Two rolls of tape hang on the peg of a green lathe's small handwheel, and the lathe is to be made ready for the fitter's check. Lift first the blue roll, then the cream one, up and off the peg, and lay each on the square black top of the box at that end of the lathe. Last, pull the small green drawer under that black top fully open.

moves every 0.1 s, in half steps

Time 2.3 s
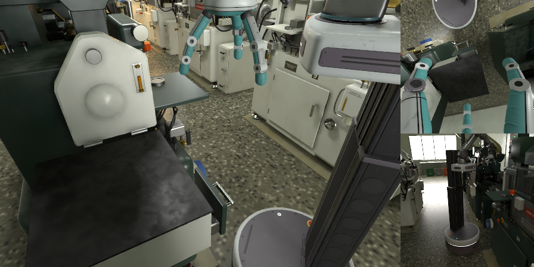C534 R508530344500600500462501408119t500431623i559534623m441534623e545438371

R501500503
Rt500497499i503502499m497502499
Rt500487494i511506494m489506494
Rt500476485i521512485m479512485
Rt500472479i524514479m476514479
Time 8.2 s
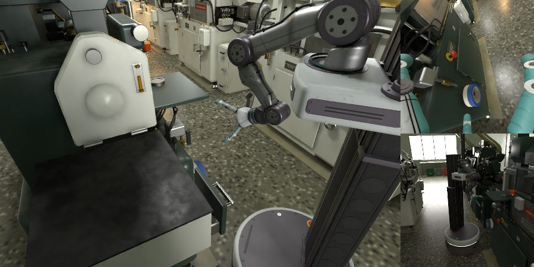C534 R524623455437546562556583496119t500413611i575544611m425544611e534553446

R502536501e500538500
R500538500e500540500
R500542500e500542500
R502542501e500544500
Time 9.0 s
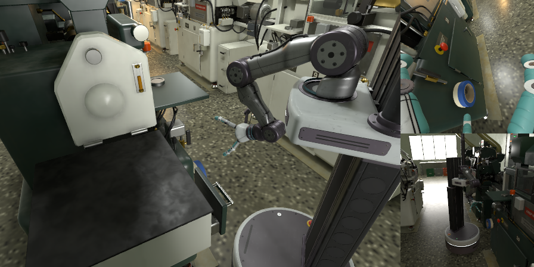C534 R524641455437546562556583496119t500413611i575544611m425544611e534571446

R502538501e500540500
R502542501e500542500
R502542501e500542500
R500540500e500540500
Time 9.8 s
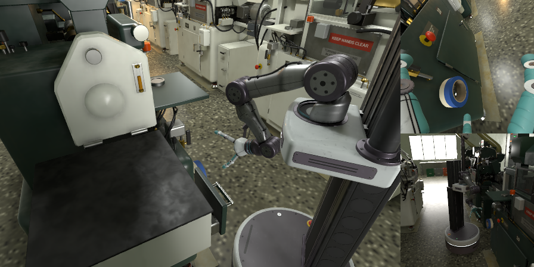C534 R524658455437546562556583496119t500413611i575544611m425544611e534588446

R500544500e500544500
R500542500e500544500
R502544501e500544500
R502544501e500544500
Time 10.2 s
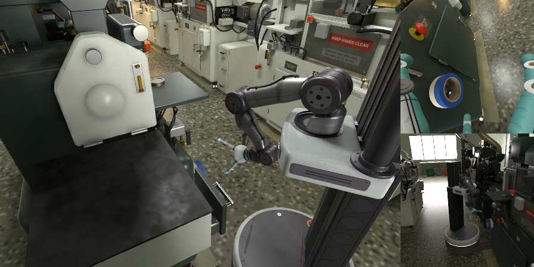C534 R524667455437546562556583496119t500413611i575544611m425544611e534597446

R502544501e500544500
R500544500e500544500
R500544500e500544500
R500540500e499540502
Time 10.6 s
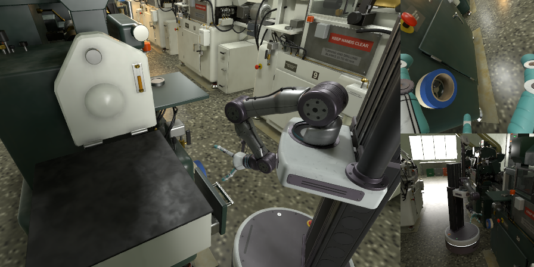C534 R524677455437546562556583496119t500413611i575544611m425544611e534607446

R502534501e498536503
R502526501e498530503
R502518501e499522502
R500512500
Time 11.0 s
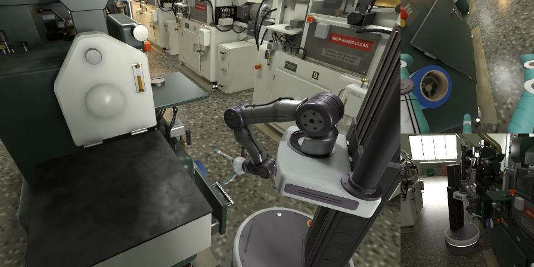C534 R524682455437546562556583495119t500413611i575544611m425544611e534613446

hold
hold
hold
R499502502
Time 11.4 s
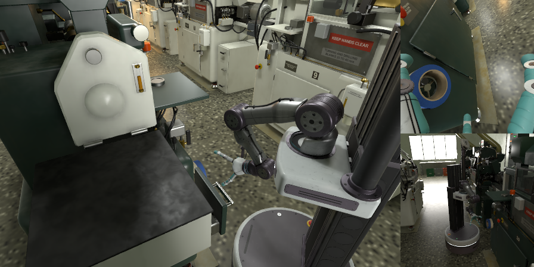C534 R524683455437546562556583496119t500413611i575544611m425544611e534614446

R484504500499496502500
R469506498498494503500
R451510497497490505500
R440512496497488505500
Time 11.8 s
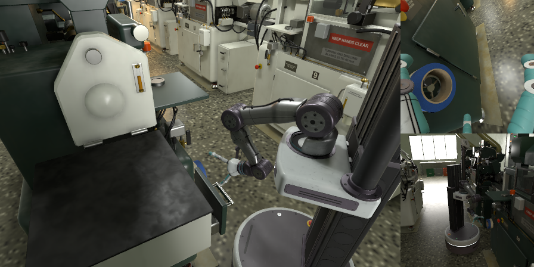C534 R516685455432545558554584497119t500413611i575544611m425544611e531613444

R439512498497488505500
R444510498497490505500
R451510497497492505500
R458508497498494503500
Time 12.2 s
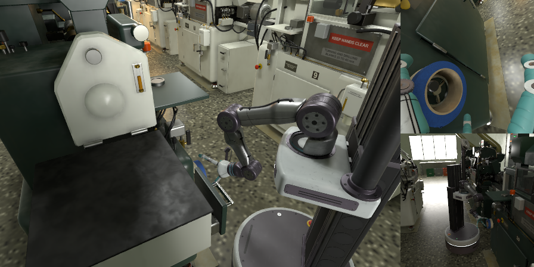C534 R505687454427544552551586499119t500413611i575544611m425544611e527611439

R467506497497494501500
R472504496497496501500
R483504497
hold
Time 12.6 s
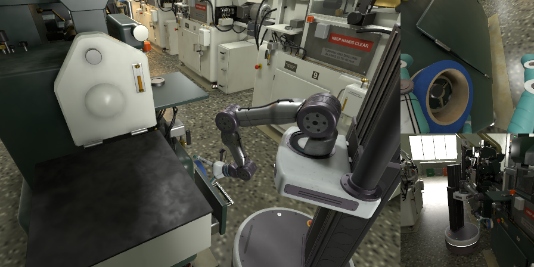C534 R500688453425544550550586499119t500413611i575544611m425544611e525610437

R500500500500500500500
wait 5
R502498501
hold
R502500501
hold
Rt500507507m509495508
Rt500519513m519489512
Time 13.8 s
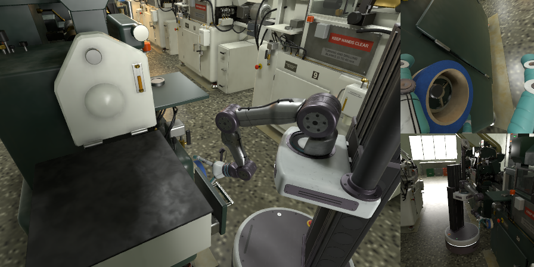C534 R500688453425544550551586499119t500416614i575544611m427542614e525610437

Rt500517511
Rt500518509
Rt500513505m511494504
Rt500513505m515491505
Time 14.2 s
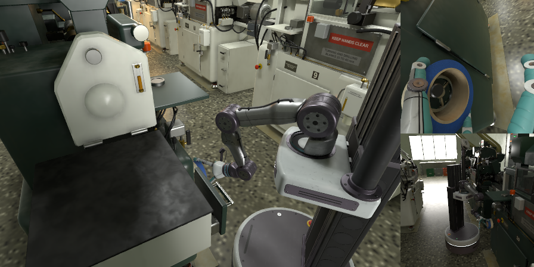C534 R500688453425544550550586499119t500430622i575544611m438536621e525610437

Rt500511504m516490505
Rt500509504
hold
Rt500510504
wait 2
R505486503
R512472507501502498500
R531472515503508499500
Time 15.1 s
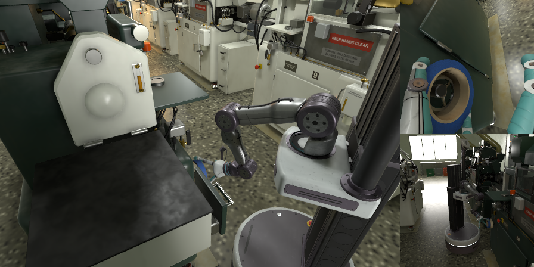C534 R501685454426544551551586499119t500429623i575544611m439535621e524608438

R547482522504512498500
R549490523505512496500
R541494521505510496500
R525498512
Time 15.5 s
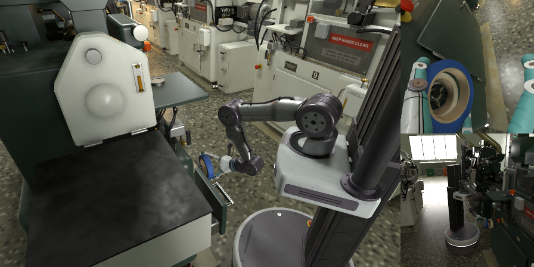C534 R510683458431544557553585498119t500429623i575544611m439535621e528607443

hold
hold
hold
R516492509505500491500
R531482515507500479500
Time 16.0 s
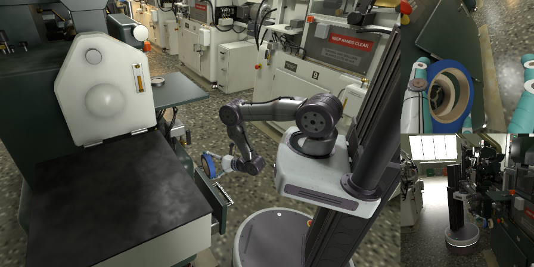C534 R512682459433545559555583499119t500429623i575544611m439535621e529607445

R544462520510496462500
R548446521512488447500
R538430510508474438500
R521418496504462433500
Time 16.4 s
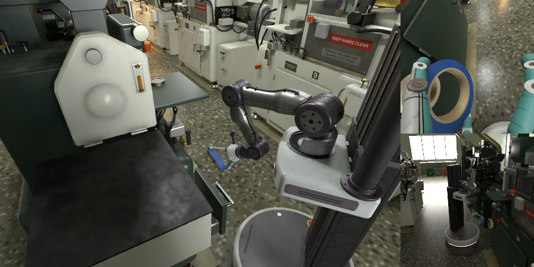C534 R521672463446562557580559512119t500429623i575544611m439535621e532588452

R499410477500450436500
R483408461497442441500
R471404442496436447500
R464400431496432454500
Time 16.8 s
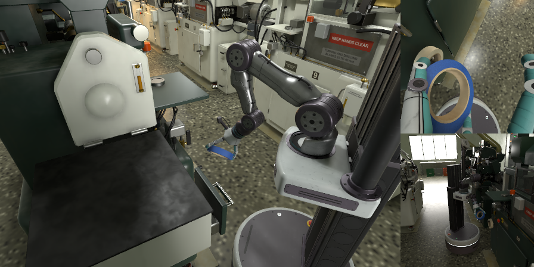C534 R520656457457581540587526541119t500429623i575544611m439535621e534551442

R462400421500432463500
R463400416501434473500
R465400411504438481500
R469402409507442488500
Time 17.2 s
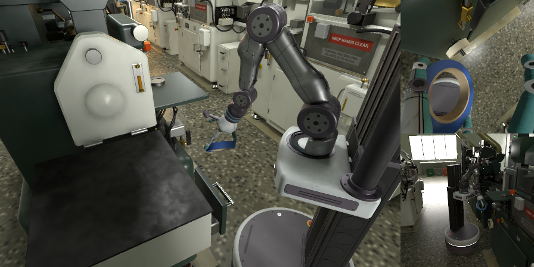C534 R513633438464591521558504581119t500429623i575544611m439535621e545526420

R472402408509444496500
R472402408509446500500
R470404407510446506500
R468404406510448510500
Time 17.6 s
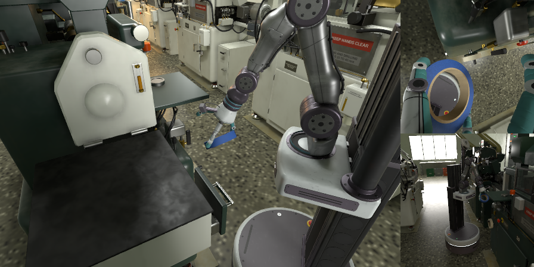C534 R508613420457590513522497597119t500429623i575544611m439535621e562514404

R468406406511448513500
R467406405511450518500
R463410403510452519500
R461414399508452523500
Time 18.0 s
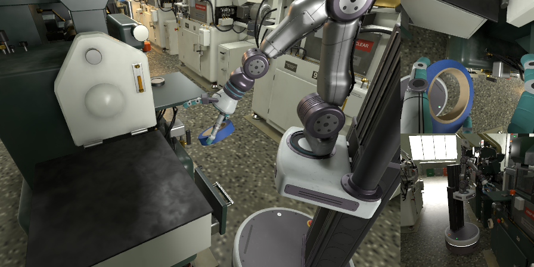C534 R501594401445583502487489599119t500429623i575544611m439535621e578511398

R457420397508452526500
R452426394507454527500
R447436391506456529500
R444448388505458531500
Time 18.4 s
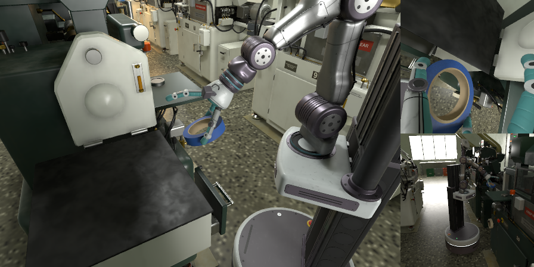C534 R491579380432572487459478589119t500429623i575544611m439535621e580511398

R439462385504460532500
R436474383503464532500
R435492384502468533500
R436512390500470532500
